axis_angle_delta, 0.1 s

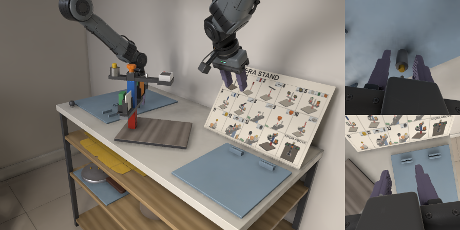R 350 -311 277, 53 0 -85, 0 -100 0, 43. L 400 259 39, 0 0 -100, 76 -65 0, 39. Base. Camera -359 -756 511, 65 65 -39, 72 -69 4

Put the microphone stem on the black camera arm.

right position: 0.0 0.0 0.0
left position: 0.0 0.0 0.0; gripper: 0.3
base: 0.0 0.0 0.0
